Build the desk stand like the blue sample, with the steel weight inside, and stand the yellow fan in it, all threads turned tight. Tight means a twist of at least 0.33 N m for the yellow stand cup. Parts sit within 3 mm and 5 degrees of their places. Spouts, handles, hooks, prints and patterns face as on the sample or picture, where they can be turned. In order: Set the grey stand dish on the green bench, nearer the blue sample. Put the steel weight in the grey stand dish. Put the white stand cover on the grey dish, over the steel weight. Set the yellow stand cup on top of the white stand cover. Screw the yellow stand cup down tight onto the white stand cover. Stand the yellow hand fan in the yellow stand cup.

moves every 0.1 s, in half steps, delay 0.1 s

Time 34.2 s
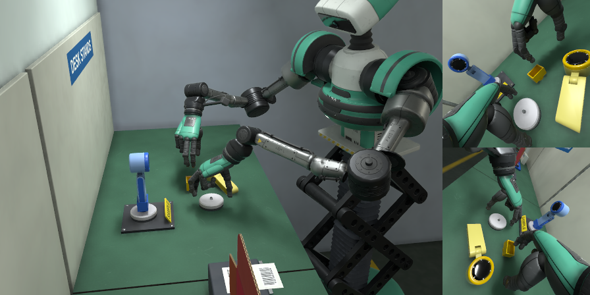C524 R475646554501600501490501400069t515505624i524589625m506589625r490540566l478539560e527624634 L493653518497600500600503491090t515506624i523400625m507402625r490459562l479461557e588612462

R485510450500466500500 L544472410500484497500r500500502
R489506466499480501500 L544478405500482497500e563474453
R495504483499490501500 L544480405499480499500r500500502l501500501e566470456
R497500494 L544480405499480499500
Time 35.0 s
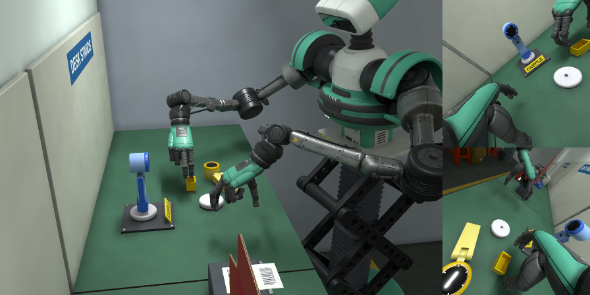C524 R472648544500600500513500401070t515505624i524589625m506590625r490540566l478539560e522621624 L511643478499600500598501518089t515506624i523402625m507402625r490460566l479461559e615601446

L539486416500486497500
L533488430501490499500
L524490450500494500500
L516494468500496500500
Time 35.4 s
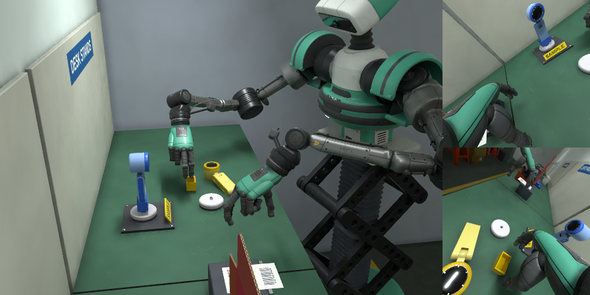C524 R472648544500600500513500401070t515505624i524589625m506590625r490540566l478539560e522621624 L519640462500600500596500528089t515506624i523402625m507402625r490460566l479461559e625596444

L507496482
hold
L501498499
hold
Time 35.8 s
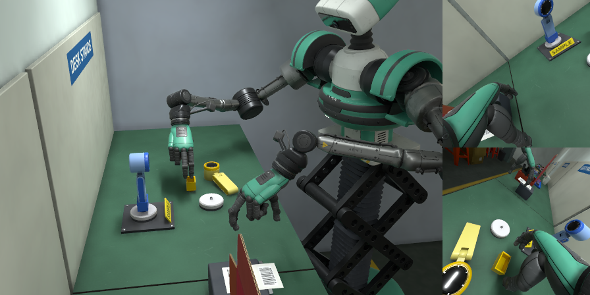C524 R472648544500600500513500401070t515505624i524589625m506590625r490540566l478539560e522622624 L520640458500600500596500529089t515506624i523402625m507402625r490460566l479461559e627595444

hold
R504508502t500505500i500495500m500495500
R506518503
R508534503500502500500t500505500m500495500
R508542503t500501500i500499500m501500500
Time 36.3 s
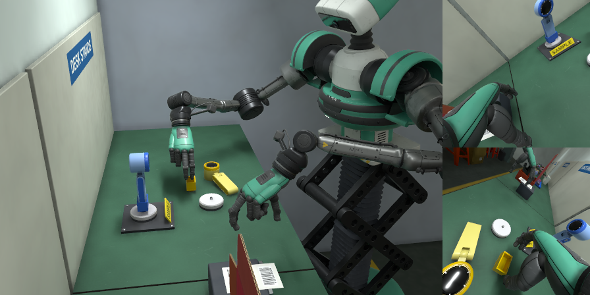C524 R473652544500600500513500401060t515509624i524584625m506585625r490540566l478539560e524623625 L520639458500600500596500529089t515506624i523402625m507402625r490460566l479461559e627595444

R507544502t500505500i500497500m500498500r500500499l501500499
R503536503t500502500i500498500m500498500r499500500l501500500
R501524501t500503500
R500514500t500507500i499496500m500496500r500500498l500500498
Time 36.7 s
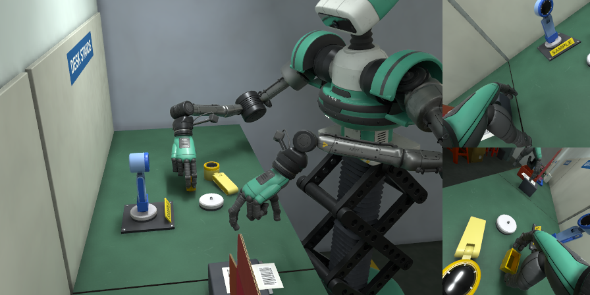C524 R474660545500600500512500401056t515512624i524582625m506583625r490540566l479539560e526626626 L520640458500600500596500529089t515506624i523402625m507402625r490460566l479461559e627595444

Rt500499500i500499500m500499500r501500500l500500499
Rt500498500r500500501l500500501
Rl500500501
Ri500501500
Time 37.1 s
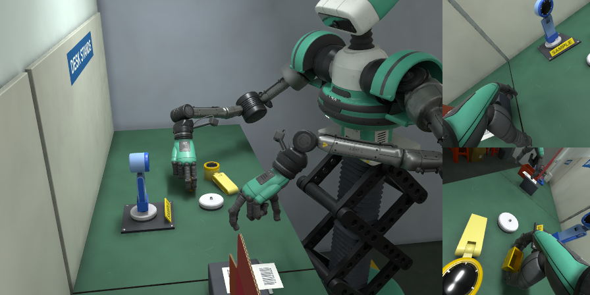C524 R474661545500600500512500401054t515512624i524581625m506582625r490540566l479539560e526626626 L520639458500600500596500529089t515506624i523402625m507402625r490460566l479461559e627595444

Rt500503500i500497500m500498500 L500500503t500502500i500497500m500497500
R500500500t500509500i500491500m500492500 L495500515504498502500t500506499i500493499m500493500
R500502500t500502500i500499500m500499500 L491502531511496506500
Rt500507499i500497499m500497499r500500499l500500499 L483506555527490516500e503504500
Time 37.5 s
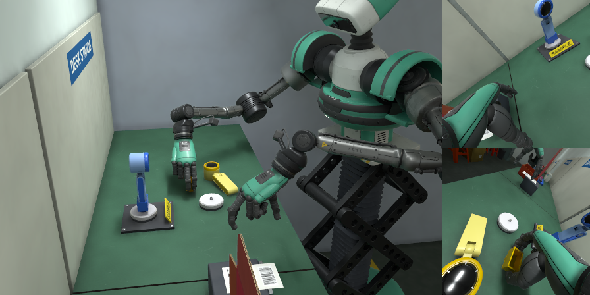C524 R474661545500600500512500401045t515517625i524576626m506577625r490540566l479539560e526626626 L519640461498600504595501530096t515511623i523395625m507396625r490460566l479461559e626596444

Rt501512498i499495499m500495499r500500497l501500497 L479510576543486525500
Rt501516497i499492499m500492499 L478510582553482529500
R500496500500502500500i499492499r500500497l501501497 L478510582556480532500
R500484500500506500500t501515498i499491499m500493499r500500497l501501497 L478512582557480534500
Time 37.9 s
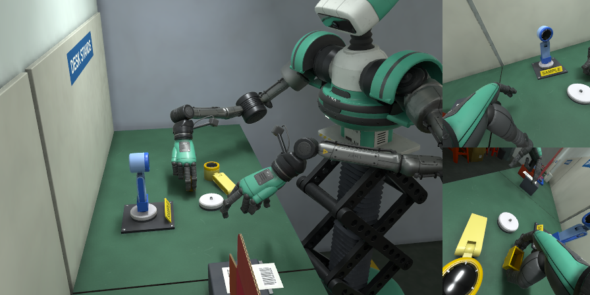C524 R474661544500600500512500401041t515520624i523576625m506576625r490540563l479539557e526626626 L514642479476590536590507543096t515511623i523394624m507395625r490460566l479461559e629599445

R501472499500514500500r500500497 L478512582555482531500
R509458489500532500500m500493498r500500497l500500498 L480512575546486525500
R517454478501550501500r500501497l500500498 L483510563535488519500
R526460467500560503500 L489506544521492513500
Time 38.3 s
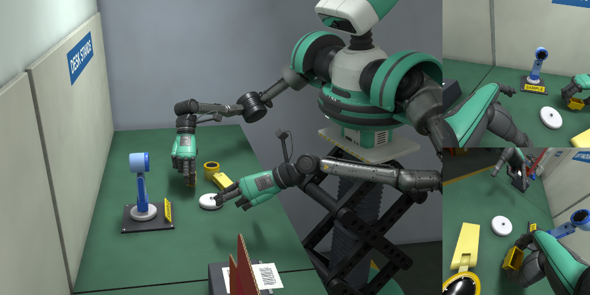C524 R475653542500600501490501401041t515519625i523575625m506576625r490540559l479540554e527627628 L509643496456568559584506555096t515511623i523394624m507395625r490460566l479461559e630609449

R531470460499564501500t500515497i500492499r500501498l500501498 L492502527513496507500
R534478454500564500500e519524474 L497502511
R532480455500562500500
R531484457500554500500t501515497r500501499l500501499
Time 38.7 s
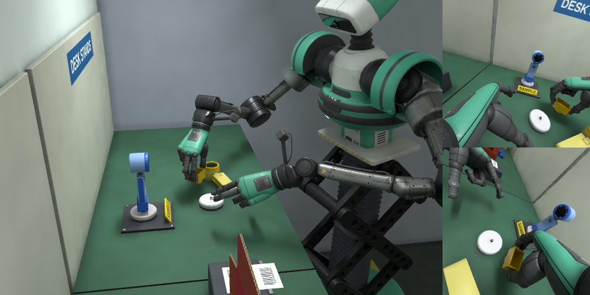C524 R482648533500600500447500415041t515519624i524575625m506576625r490541557l478541552e531631624 L508644499453563562582506556096t515511623i523395624m507395625r490460566l479461559e630613451

R528488462500544500500
R518498475500528500500
R509508489500516500500r499501499
R503508497
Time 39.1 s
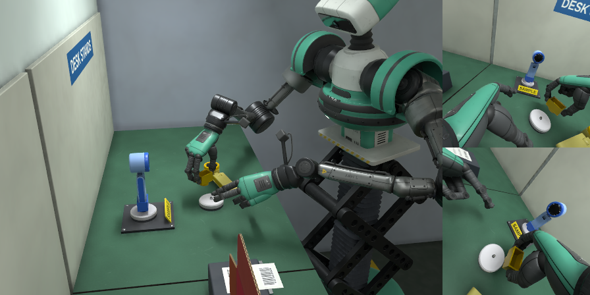C524 R486648528500600500429501430041t515519624i524575625m506576625r490542557l478542551e532633617 L508644499453563562582506556096t515511623i523395624m507395625r490460566l479461559e630613451

R501502499
hold
hold
R504502493
R512504486
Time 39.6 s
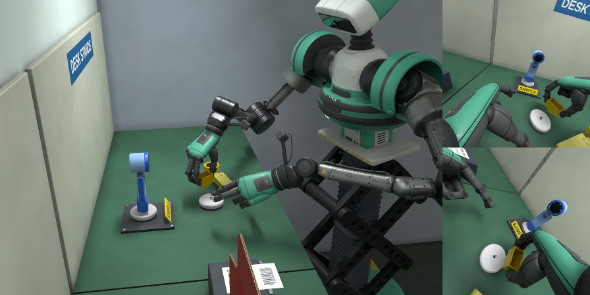C524 R486648527501600500428501430041t515519624i524575625m506576625r490543556l478542551e533633617 L508644499453563562582506556096t515511623i523395624m507395625r490460566l479461559e630613451

R520506478
R525510471
R520516475
R513518485
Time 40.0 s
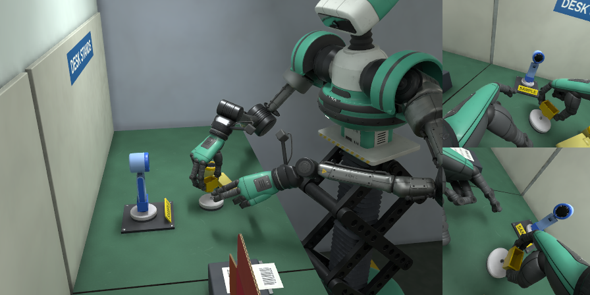C524 R490651522501600500428501430041t515519624i524575625m506576625r490543556l478542551e534634613 L508644499453563562582506556096t515511623i523395624m507395625r490460566l479461559e630613451

R507518493
R503512497
R500506500t502515497
hold
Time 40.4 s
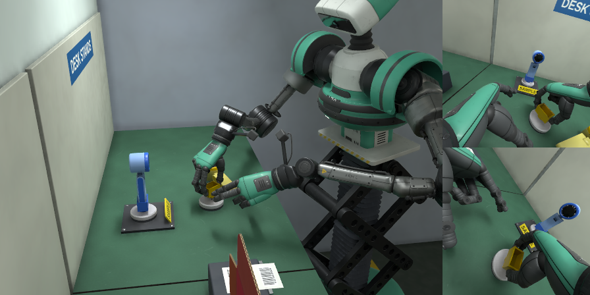C524 R491653521501600500428501430041t515519624i524575625m506576625r490543556l478542551e535635613 L508644499453563562582506556096t515511623i523395624m507395625r490460566l479461559e630613451

hold
hold
R501502501
R501506501
R500508500
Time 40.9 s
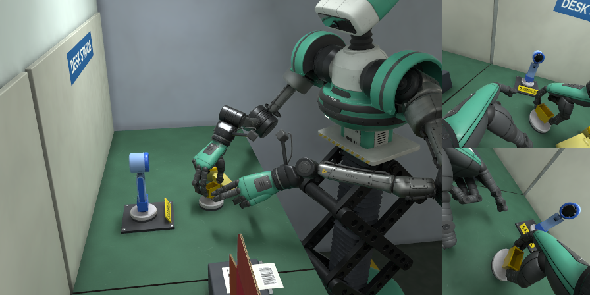C524 R491654521501600500428501430041t516519624i524575625m506576625r490543556l478542551e535636614 L508644499453563562582506556096t515511623i523395624m507395625r490460566l479461559e630613451

R500508500
R500510500
R500510500
R500498500
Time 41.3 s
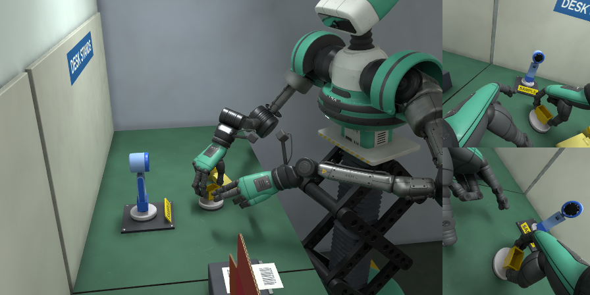C524 R491655521500600500428500430041t515519624i524575625m506576625r490543556l478542551e536636614 L508644499453563562582506556096t515511623i523395624m507395625r490460566l479461559e630613451

hold
R500500500
hold
hold
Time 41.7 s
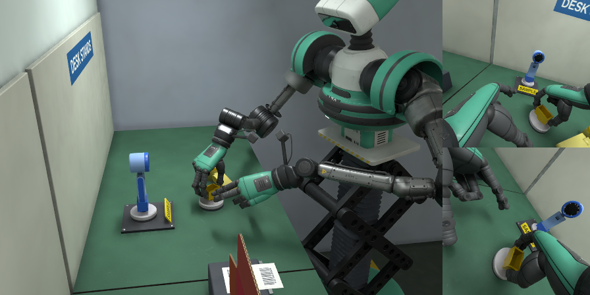C524 R491655521501600500428501430041t516519624i524575625m506576625r490543556l478542551e536636614 L508644499453563562582506556096t515511623i523395624m507395625r490460566l479461559e630613451

hold
R500500500500502500500
R500502500501514501500
R500504500501528501500
R500504500500550500500
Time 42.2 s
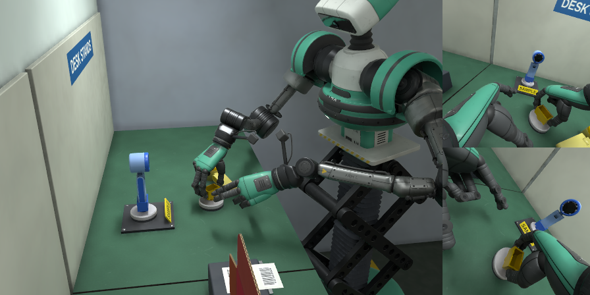C524 R491655521500600500422500438041t515519624i524575625m507576625r490543556l478542551e537636612 L508644499453563562582506556096t515511623i523395624m507395625r490460566l479461559e630613451

R500506500500570500500
R500506500501584501500
R500506500501592501500
R500506500501586501500
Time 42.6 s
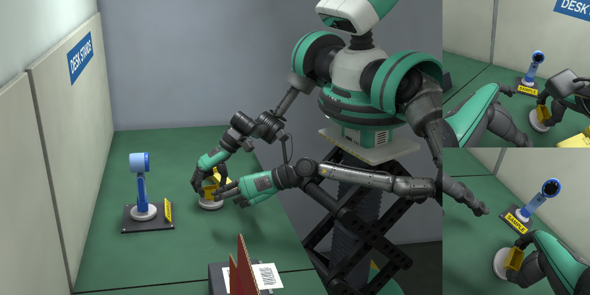C524 R491656521500600500401500490041t515519624i524575625m507576625r490543556l478542551e542638600 L508644499453563562582506556096t515511623i523395624m507395625r490460566l479461559e630613451

R500506500501574501500
R499506501503546500500
hold
R499506501501504499500
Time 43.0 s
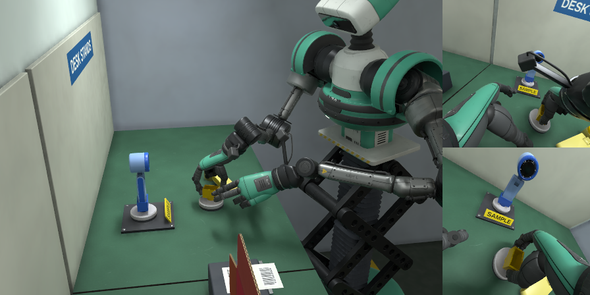C524 R491656521500600500403500525041t515519624i524575625m507576625r490543556l478542551e544636591 L508644499453563562582506556096t515511623i523395624m507395625r490460566l479461559e630613451

R499506501500502500500
hold
Rt503513498i499494499m499495499
Rt501505500i500498500m500498500e491498505
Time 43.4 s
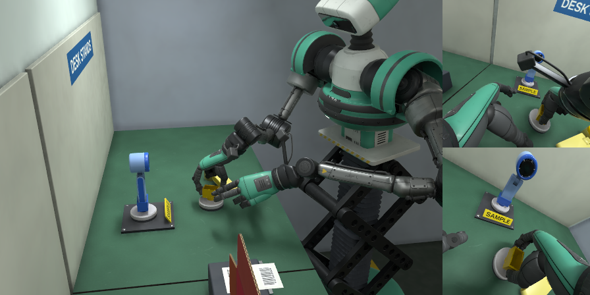C524 R491656521500600500403500525041t515519624i524575625m506576625r490543556l478542551e544636591 L508644499453563562582506556096t515511623i523395624m507395625r490460566l479461559e630613451

R499504501t500499500i500501500m500501500
Rt500499500i500501500
Rt500499500i500502500m500502500
Rt500498500i500503500m500503500
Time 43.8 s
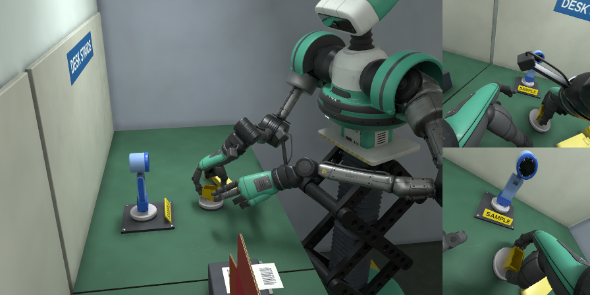C524 R491656521500600500403500526045t515517624i524577625m506577625r490543556l478542551e543636591 L508644499453563562582506556096t515511623i523395624m507395625r490460566l479461559e630613450

R500498500t500495500i500505500m500505500r500500501l500500501e493496504
R500486500t500489500i500510500m500510500r500500503l501498503e484490504
R500472500500498500500t500486500i500514500m500514500r500499503l500498503e482488504
R501464501494482503500t500483500i500516500m500517501r500498506l501498505
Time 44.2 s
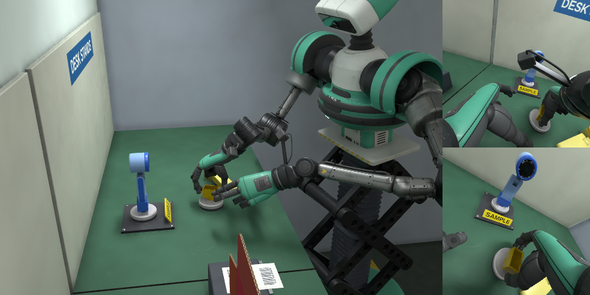C524 R491654521500600500403500525066t515506625i524587626m506588625r490542559l478540553e541634592 L508644499453563562582506556096t515511623i523395624m507395625r490460566l479461559e630613450

R501462501487462504500t500485500i500514500m500515501
R500468503481446507500m500508500r500500504l500500503 L496506507
R498474504480440508500r500500502l500500502e483508583 L488514517
R494480503480438508500r500500502e481504587 L478530529
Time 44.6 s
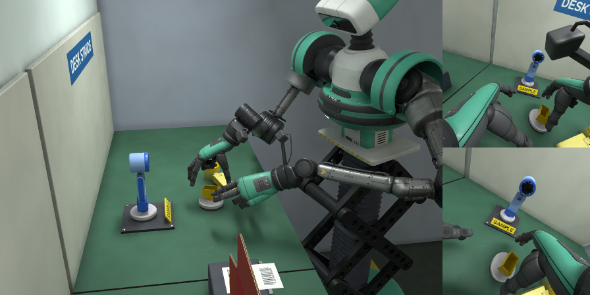C524 R491647521497599488401496491095t515492624i524602626m507601626r490541564l478539558e538636604 L507645501453563562582506556096t515511623i523395624m507395625r490460566l479461559e628615451

R492484500479438507500l501500502e488502580 L468542542
R487488498479438507500r500500502 L464552549
R484488498479438507500 L464550549
R483490497479438507500 L469544543
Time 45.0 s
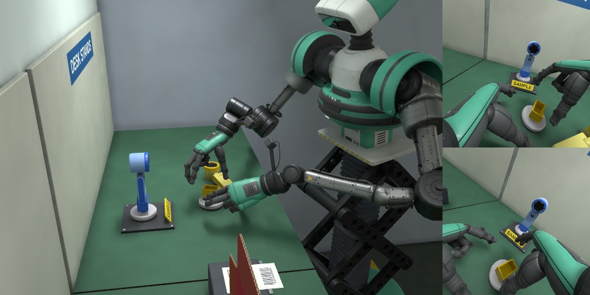C524 R489644520500596474415486449095t515492624i524601626m507601625r490541566l479539560e536636619 L499655510453563562583506556096t515511623i523395624m507395625r490460566l479461559e621626459

R482492495479440507500 L474536536
R482496495480450505500 L481524524
R483504497484460504500 L488516514
R490508498489472503500
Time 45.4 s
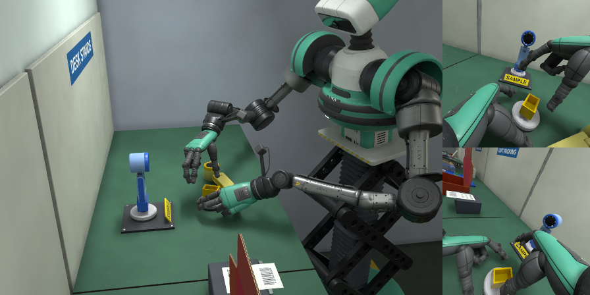C524 R486643519508593463440475424095t515492624i524601626m507601625r490541566l479539560e533633627 L495661516453563562583506556096t515511623i523395624m507395625r490460566l479461559e616631465

R497508500491482503500 L500502503
hold
R500502500500498500500
hold
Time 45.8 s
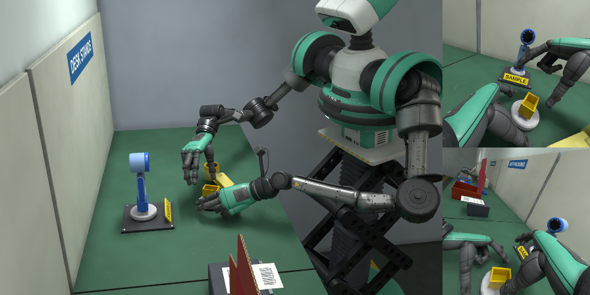C524 R485644519510591460447471420095t515492624i524601626m507601625r490541566l479539560e533632628 L495661516453563562583506556096t515511623i523395624m507395625r490460566l479461559e616631466

hold
hold
R501502499499498501500 L493508510t500499501i500502501m500502500
R501504499497498500500 L484516518500498500500t500493501i500508501m500508500
R501512501 L484516518t500488501i500511501m500512500
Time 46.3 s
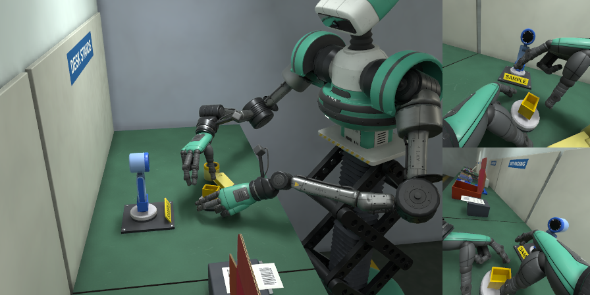C524 R485644518510591460448471420095t515492624i524601626m507601625r490541566l479539560e533632628 L494662517453563562583506556096t515511623i523396625m507396625r490460566l479461559e615633468

R501518501 L491510511t500487501i500512500m500512500
R501520499 L497504506i500511500m500512500
R500518497 Li500511500m499511500
R499514496 Lt500507499i500504500m499505500
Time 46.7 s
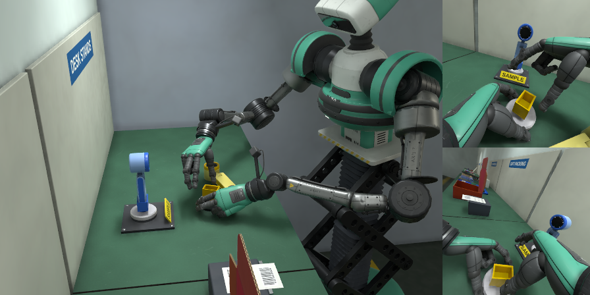C524 R486647518510591460448470420095t515492624i524601626m507601625r490541566l479539560e534633628 L492664520453563562582506557072t515497625i523412626m507410625r490460566l479461559e614634469

R499510496 Lt500509500i500498500m499505500
R499504496 Lt501491500i500503500r500500499
R503500494 Lt501477500i500508500m499508499r500500497l500500498
R514498483 Lt501469498i499512499m499512498
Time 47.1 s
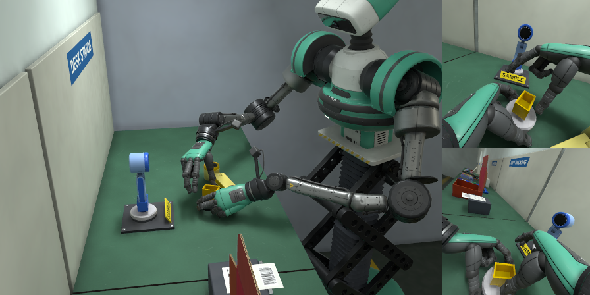C524 R485650517510591460448471420095t515492624i524601626m507601625r490541566l479539560e534634627 L492664519452563562582507557070t515498626i524414626m507413625r490460565l479461559e614634470

R527498471 Lt501476498i499512499m499513498r500500497l501500497
R526500461 Li499513499m499514498r500500497
R515500455 Ll501499498
R494500453t502503501 Lr500500497l500500498
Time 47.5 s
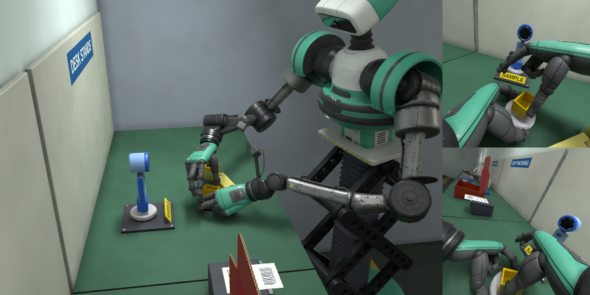C524 R490650511511591460448471420096t514489623i524601626m507601625r490541566l479539560e535635622 L492664520452563562582507557066t515495625i524415625m506413625r490460562l479461556e614634470

R477500458 Ll500500498
R462500472t500504501 Lr500499497l500500498
R452500488t499504501
R450500509t498503501 Lr500499498l500499498
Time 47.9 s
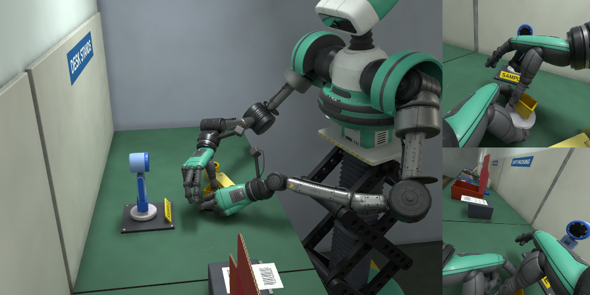C524 R485649504511591460448471420095t517492624i524601626m507601625r490541566l479539560e531632614 L492664520452563562582507557066t515495625i524415625m506413625r490459558l479460553e614634470

R457500525t497502501
R472502540t496500500
R489500546 Lm500513498r499499499l500499499
R507500548t497497499
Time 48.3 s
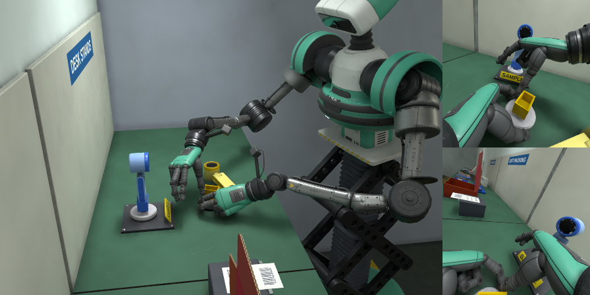C524 R477650509510591460447471420091t515496625i524601626m507601625r490541566l479539560e530631618 L492664520452563562582507557066t515495625i524415625m506414625r490459557l478459552e614634469

R523500542t498496499
R538500528t500495499 Li498511500r500499499
R546500511t501495499
R548500493t502495499
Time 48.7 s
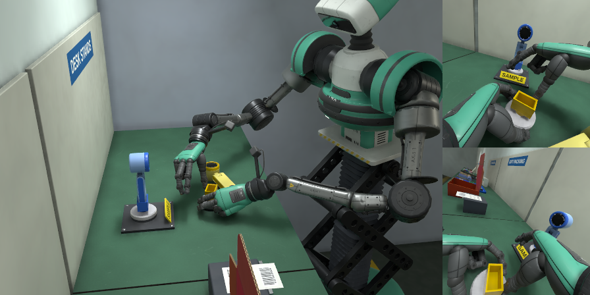C524 R482650517510591460448470420093t512494624i524601626m507601625r490541566l479539560e534633626 L492664520452563562582507557066t515495625i524415625m507414625r490458556l478458551e614634469

R542500477t503496499
R529500461t504499500
R514500451t505501501
R493500452
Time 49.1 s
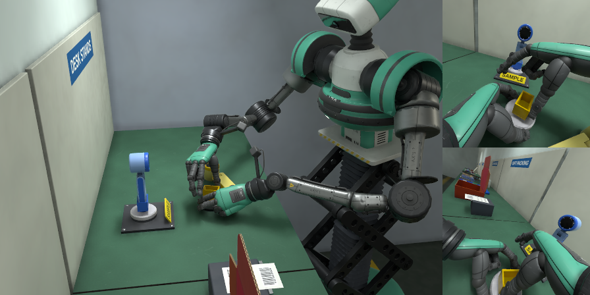C524 R490650511511591460448471420096t513487623i524601626m507601625r490541566l479539560e535635622 L492664520452563562582507557066t515495625i524415626m507414625r490457556l478458551e614634469

R475500460t503504502
R462500472t501505502
R454500486t499505502
R452500507t497504501
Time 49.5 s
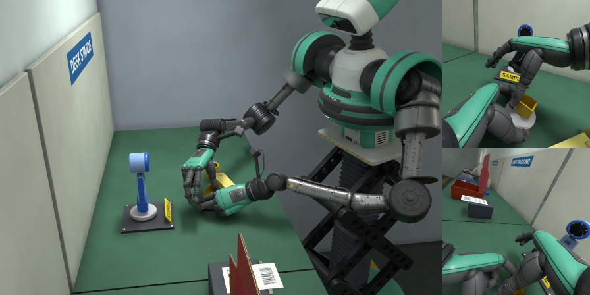C524 R485650503511591460448471420096t519490624i524601626m507601625r490541566l479539560e531632614 L492664520452563562582507557066t515495625i524415626m507413625r490457556l478458551e614634470

R457500525t496503501
R471500539t495501500
R486500546
R507502548t497498499
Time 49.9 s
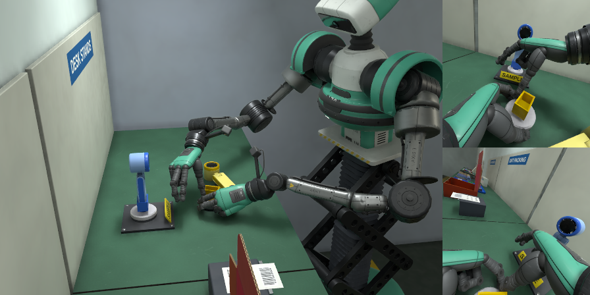C524 R477650509510591460447471420090t516496625i524601626m507601625r490541566l479539560e530631618 L492664520452563562582506557066t516495625i524415626m507414625r490457556l478458551e614634469

R525500543t498496499
R539500529t499494499
R545500512t500494499
R547500491t502495499
